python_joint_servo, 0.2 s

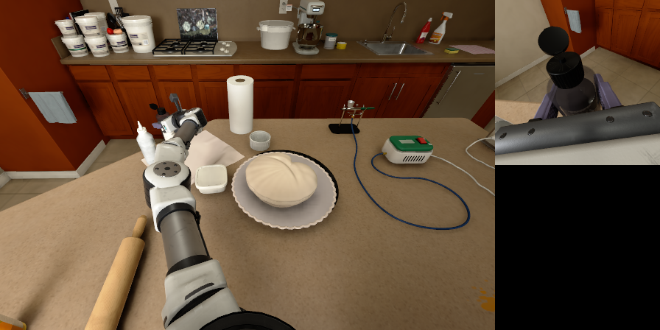R joints -33 89 102 37 -28 -59 91, 1033 355 1016, 51 78 -35, 84 -54 2, 52. Torso joints 678. Base. Head 0 42. Camera 254 0 1477, 74 0 -67, 0 -100 0
arm.servo_j([-0.575, 1.546, 1.785, 0.643, -0.488, -1.032, 1.590])
arm.gripper.move(0.052)
torso.move(0.678)
base.move(0.000, 0.000, 0.000)
head.move(0.000, 0.732)

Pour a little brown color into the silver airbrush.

arm.servo_j([-0.574, 1.544, 1.785, 0.641, -0.487, -1.031, 1.589])
arm.gripper.move(0.089)
